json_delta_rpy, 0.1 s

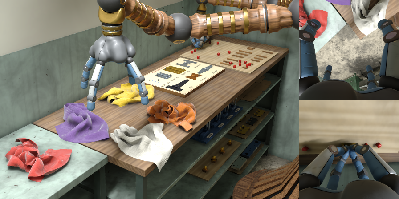R 754 -469 37, 0 0 -100, 79 61 0, 2, tips 0 -10 179, 12 0 180, 0 12 180, -11 0 179. L 519 799 260, 0 0 -100, 0 -100 0, 195, tips 0 110 179, 110 0 179, 0 -110 179, -110 0 179. Base. Camera -95 1694 746, 43 -79 -43, -87 -49 2

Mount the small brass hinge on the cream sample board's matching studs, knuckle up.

{"right": {"position": {"x": -0.2, "y": 1.4, "z": 7.2}, "grip": 0.00}}
